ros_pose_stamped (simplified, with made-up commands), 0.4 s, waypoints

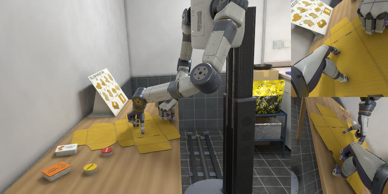R 307 -33 804, 13 0 -99, 87 49 11, 1, tips 20 23 108, 20 35 72, 6 44 74, -10 41 66, -22 39 59. L 472 23 815, 1 -1 -100, -17 99 -1, 94, tips 14 8 124, 24 -100 125, 6 -102 124, -10 -41 65, -22 -39 59. Base. Camera 633 1199 1275, -17 -96 -24, -98 19 -7
right_pose: {position: {x: 0.3073, y: -0.0328, z: 0.8039}, orientation: {x: 0.504, y: 0.861, z: 0.031, w: 0.055}}
right_gripper: {position: 0.0013}
right_thumb: {thumb_x: 0.0198, thumb_y: 0.0231, thumb_z: 0.1083}
right_index: {index_x: 0.0200, index_y: 0.0352, index_z: 0.0722}
right_middle: {middle_x: 0.0061, middle_y: 0.0435, middle_z: 0.0741}
right_ring: {ring_x: -0.0096, ring_y: 0.0405, ring_z: 0.0664}
right_little: {little_x: -0.0217, little_y: 0.0394, little_z: 0.0594}
left_pose: {position: {x: 0.4720, y: 0.0231, z: 0.8151}, orientation: {x: -0.084, y: 0.996, z: -0.006, w: 0.006}}
left_gripper: {position: 0.0939}
left_thumb: {thumb_x: 0.0142, thumb_y: 0.0077, thumb_z: 0.1241}
left_index: {index_x: 0.0239, index_y: -0.1003, index_z: 0.1254}
left_middle: {middle_x: 0.0057, middle_y: -0.1022, middle_z: 0.1239}
left_ring: {ring_x: -0.0097, ring_y: -0.0405, ring_z: 0.0649}
left_little: {little_x: -0.0217, little_y: -0.0393, little_z: 0.0589}
base: {forward: 0.0000, left: 0.0000, turn_left: 0.000}

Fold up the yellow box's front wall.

right_pose: {position: {x: 0.3169, y: -0.0334, z: 0.8207}, orientation: {x: 0.502, y: 0.858, z: 0.054, w: 0.098}}
right_gripper: {position: 0.0000}
right_thumb: {thumb_x: 0.0170, thumb_y: 0.0263, thumb_z: 0.1062}
right_index: {index_x: 0.0196, index_y: 0.0353, index_z: 0.0724}
right_middle: {middle_x: 0.0061, middle_y: 0.0431, middle_z: 0.0740}
right_ring: {ring_x: -0.0096, ring_y: 0.0406, ring_z: 0.0665}
right_little: {little_x: -0.0214, little_y: 0.0390, little_z: 0.0601}
left_pose: {position: {x: 0.4691, y: 0.0265, z: 0.8037}, orientation: {x: -0.081, y: 0.997, z: 0.001, w: -0.001}}
left_gripper: {position: 0.0915}
left_thumb: {thumb_x: 0.0145, thumb_y: 0.0054, thumb_z: 0.1250}
left_index: {index_x: 0.0236, index_y: -0.1000, index_z: 0.1257}
left_middle: {middle_x: 0.0068, middle_y: -0.1009, middle_z: 0.1251}
left_ring: {ring_x: -0.0097, ring_y: -0.0405, ring_z: 0.0646}
left_little: {little_x: -0.0214, little_y: -0.0393, little_z: 0.0585}
base: {forward: 0.0000, left: -0.0002, turn_left: 0.000}
